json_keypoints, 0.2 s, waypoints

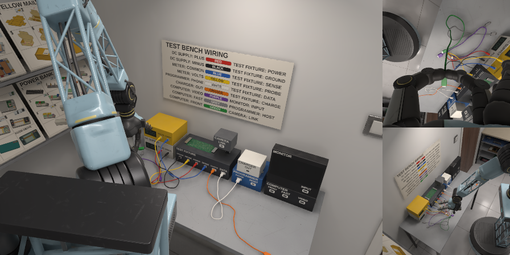R 585 137 244, 12 -9 -99, 99 3 12, 0, tips 0 -14 158, 30 123 158, 0 6 160, -30 125 156. Base. Camera -403 -237 975, 85 12 -52, 15 -99 2
{"arm": {"points": [569.9, 147.9, 362.4, 574.9, 136.9, 242.5, 594.8, 137.6, 245.0], "thumb": [0.0, -13.9, 158.0], "index": [30.3, 123.2, 157.6], "middle": [0.0, 5.8, 160.3], "ring": [-30.3, 125.4, 155.9]}, "base": [0.0, 0.0, 0.000]}

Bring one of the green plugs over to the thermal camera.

{"arm": {"points": [573.2, 143.4, 430.0, 579.8, 128.3, 310.7, 599.3, 131.7, 313.0], "thumb": [0.0, -8.3, 154.7], "index": [30.3, 122.6, 158.1], "middle": [0.0, -3.9, 154.6], "ring": [-30.3, 125.7, 155.6]}}
